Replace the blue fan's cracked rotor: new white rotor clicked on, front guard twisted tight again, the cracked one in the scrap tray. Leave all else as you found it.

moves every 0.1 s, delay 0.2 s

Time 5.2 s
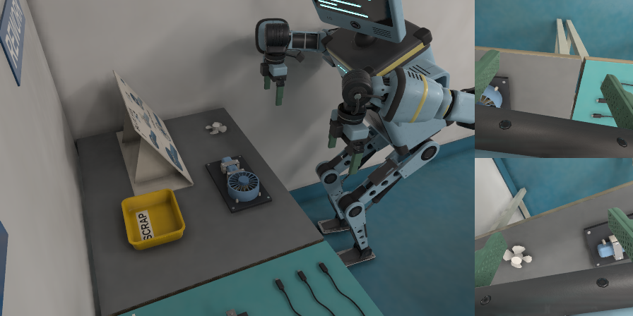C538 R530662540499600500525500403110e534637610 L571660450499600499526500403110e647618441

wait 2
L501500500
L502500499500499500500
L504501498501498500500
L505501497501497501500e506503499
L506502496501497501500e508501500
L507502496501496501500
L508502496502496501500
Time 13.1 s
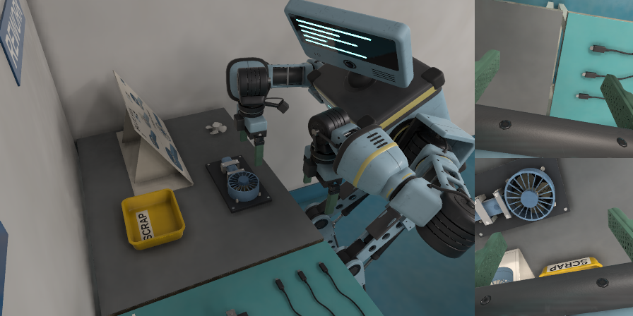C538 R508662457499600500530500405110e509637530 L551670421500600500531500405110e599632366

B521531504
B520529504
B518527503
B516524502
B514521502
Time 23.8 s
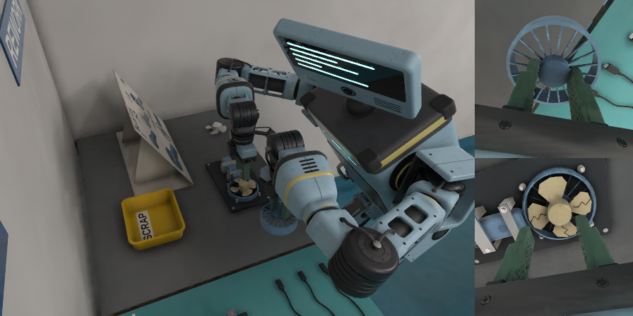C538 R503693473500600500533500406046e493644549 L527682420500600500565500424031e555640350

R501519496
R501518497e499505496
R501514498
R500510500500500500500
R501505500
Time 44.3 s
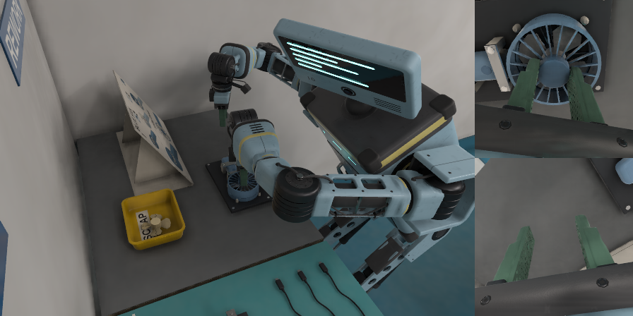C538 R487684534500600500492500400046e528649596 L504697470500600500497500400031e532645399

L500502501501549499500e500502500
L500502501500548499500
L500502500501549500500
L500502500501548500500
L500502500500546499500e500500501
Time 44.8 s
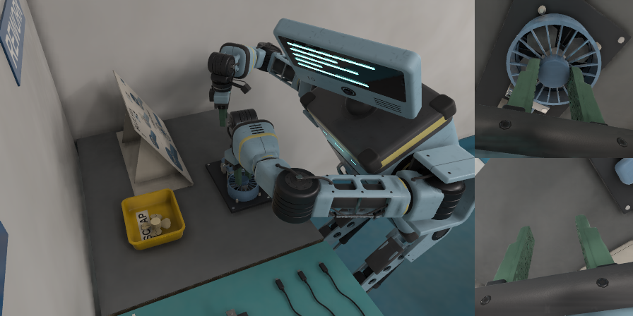C538 R487684534500600500492500400046e528649596 L504698470500600499415499448031e532647399

L500502500500536499500
L501502501500525499500
L501502500500520499500
L501502500500518499500
L501502501500512499500
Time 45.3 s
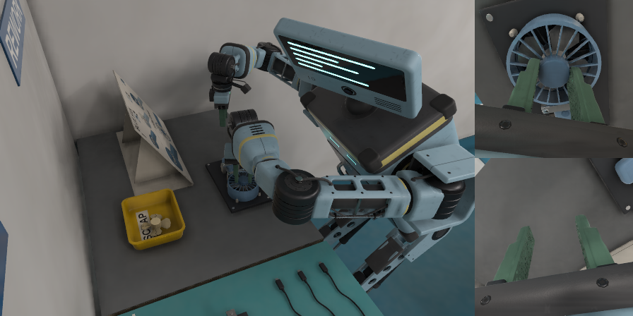C538 R487684534500600500492500400046e528649596 L504698470499600500400499509031e532647399

L501502501
hold
hold
L501502501500502500519
hold
hold
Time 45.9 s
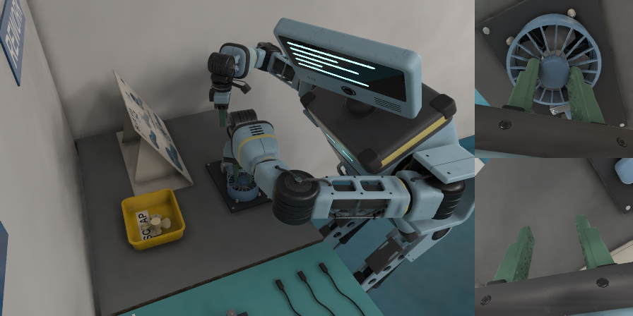C538 R487684534500600500492500400046e528649596 L504698470500600500403500524032e532647399

hold
L500496499
L500488500
L500478499
L501471498
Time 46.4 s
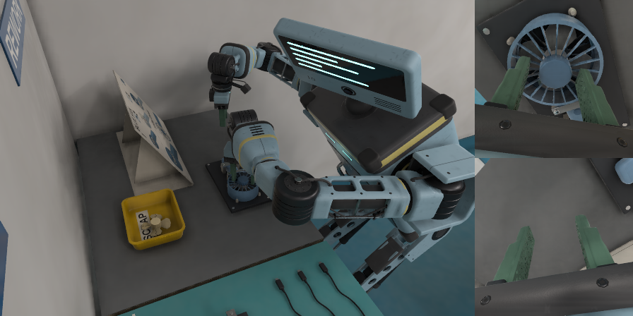C538 R487684534500600500492500400046e528649596 L504698470500600500403500525051e532647399

L504469493e502481495
L510470487e504481485
L514474481
L515482479
L514488480
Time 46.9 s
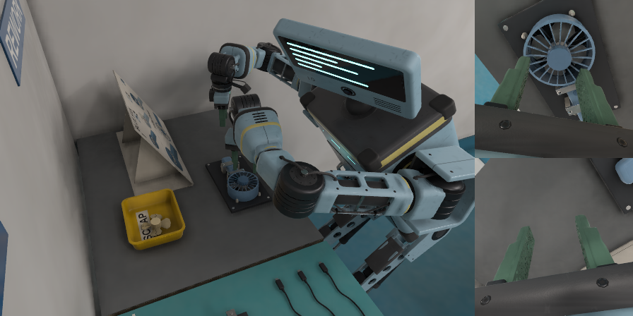C538 R487683534500600500492500400046e528649596 L507681466500600500403500525051e533638394

L512490484
L509493489
hold
hold
hold
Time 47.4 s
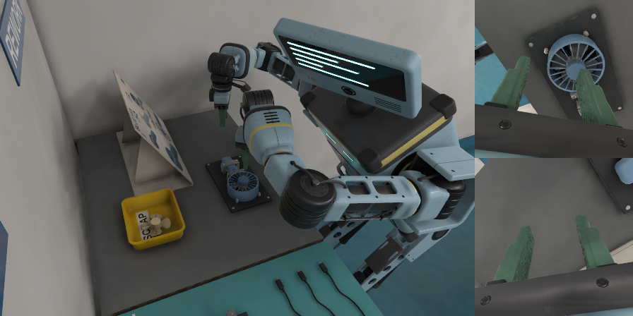C538 R487684534500600500492500400046e528649596 L513676458499600500403500525051e535636386

hold
hold
hold
hold
hold
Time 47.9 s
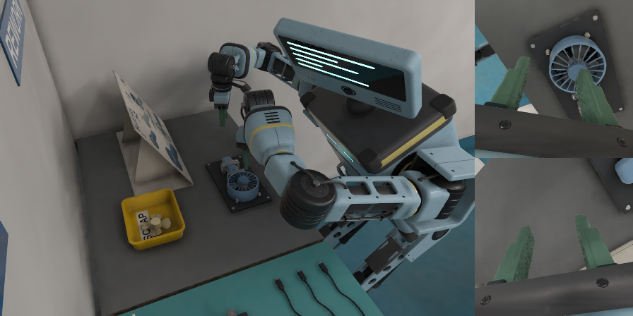C538 R487684534500600500492500400046e528649596 L514676458500600500403500525051e535636386

hold
hold
hold
hold
hold
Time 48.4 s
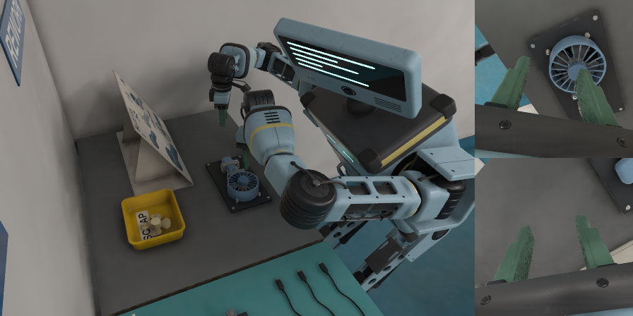C538 R487684534500600500492500400046e528649596 L514676458500600500403500525051e535636386

done
